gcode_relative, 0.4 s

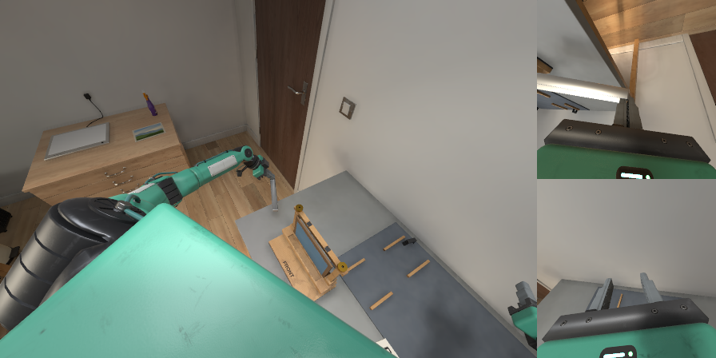R 494 -422 374, 90 -19 -38, -21 -98 0, 50. L 670 366 118, 37 -52 -77, 82 58 0, 2. Base. Head 32 50. Camera 120 41 864, 54 34 -77, 53 -85 0

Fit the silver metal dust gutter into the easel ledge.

T2 G91 G1 X-16.3 Y2.6 Z11.3 A0.1 B0.0 C1.4 S0.2
M100 (base) 0.0 0.2 0.0
